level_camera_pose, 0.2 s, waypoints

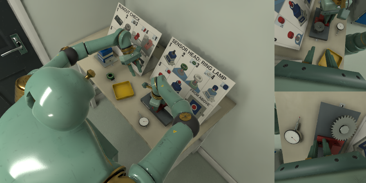R 109 930 561, 1 100 0, 43 0 90, 16. L 0 834 731, 36 82 -45, -78 0 -63, 35. Base. Camera 1827, 0 81 58, 100 0 0
R527733390501600500543500590016 L500708433536582455422500437035 B500500500

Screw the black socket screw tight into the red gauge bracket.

R527733390501600500460500592016 L500708433535582455422500438035
